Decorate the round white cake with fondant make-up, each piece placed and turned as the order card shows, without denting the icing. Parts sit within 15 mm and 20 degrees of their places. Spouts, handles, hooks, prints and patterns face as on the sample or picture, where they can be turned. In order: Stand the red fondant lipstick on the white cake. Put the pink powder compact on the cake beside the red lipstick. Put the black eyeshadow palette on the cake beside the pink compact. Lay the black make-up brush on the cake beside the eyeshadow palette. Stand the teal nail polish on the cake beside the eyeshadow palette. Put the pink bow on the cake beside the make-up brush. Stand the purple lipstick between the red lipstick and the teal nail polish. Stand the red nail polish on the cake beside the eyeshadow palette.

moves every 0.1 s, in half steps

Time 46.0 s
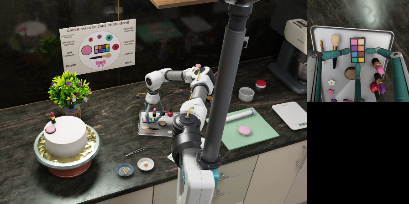C538 R515856667499600500546500589045t500471699i525514699m476514699e572741609

R498450495
R500436496
R500428496
R500430496
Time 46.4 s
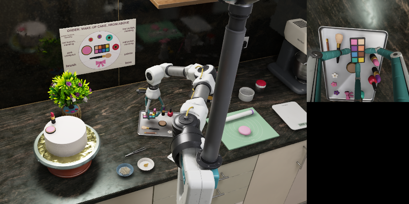C538 R515846667499600500546500589045t500471699i525514699m476514699e575737608

R500442496
R500462496
hold
hold
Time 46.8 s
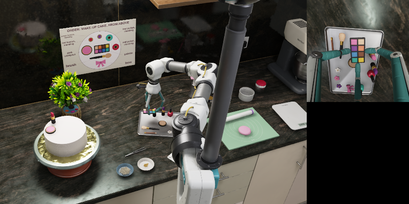C538 R515839667499600500546500589044t500471699i525514699m476514699e577735607

hold
R499488497e491514504
R497476494500498500500
R488462489
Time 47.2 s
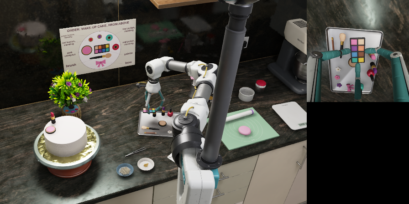C538 R514836667499600500546500589044t500471699i525514699m476514699e578735607

R481452481500496500500
R466442470500494500500
R452436458500492500500
R436432447500492500500
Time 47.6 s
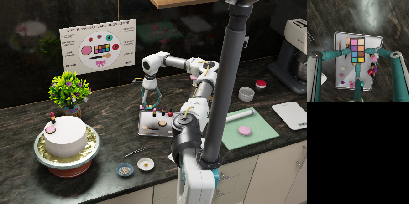C538 R508827662499600500543500590044t500471699i525514699m476514699e578732607

R422430437499492497500
R412432432499492497500e456498515
R406434426498490499500e453506515
R402438424500490500500
